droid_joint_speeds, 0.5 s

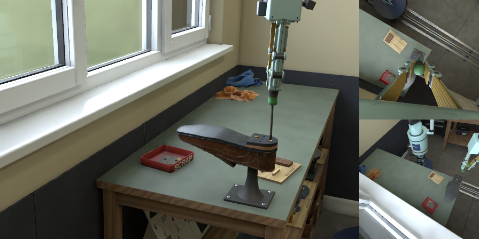R joints -47 37 91 -1 52 42, 595 603 1144, 1 0 -100, -10 99 0, 31. Torso joints 213. Base. Camera 692 1876 1429, 12 -94 -31, -99 -13 2

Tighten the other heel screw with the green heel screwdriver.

[0.02, 0.00, -0.03, 0.01, 0.03, -1.17, 1.00, 0.000, 0.000, 0.000, 0.000]
